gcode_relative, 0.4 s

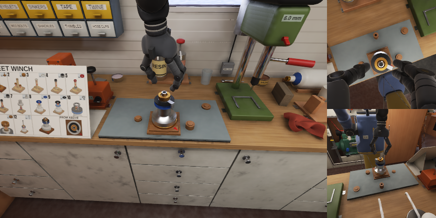R 614 79 238, 22 -8 -97, -31 -95 1, 59, tips 0 -42 176, 15 40 178, -15 40 178. Camera 138 12 499, 77 11 -63, 14 -99 0

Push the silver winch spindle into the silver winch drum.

G91 G1 X-9.8 Y-8.3 Z28.6 A-4.4 B-15.7 C26.7 S59.8
